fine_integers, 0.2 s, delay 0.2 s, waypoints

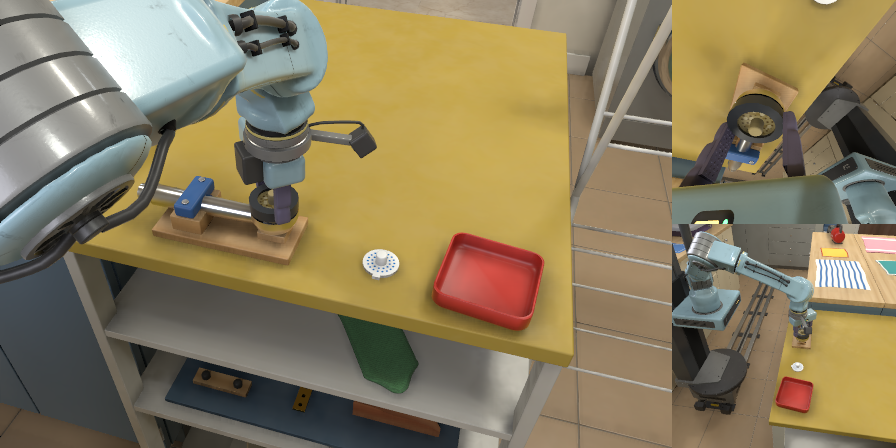R 582 -271 72, 0 1 -100, -77 -64 0, 57. Base. Camera 103 -461 515, 72 19 -67, 27 -96 2
58227,-27077,7181,-28387,13341,82,5701,0,0,0

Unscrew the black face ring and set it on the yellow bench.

57475,-26250,7181,-24662,19561,198,6916,2,19,0
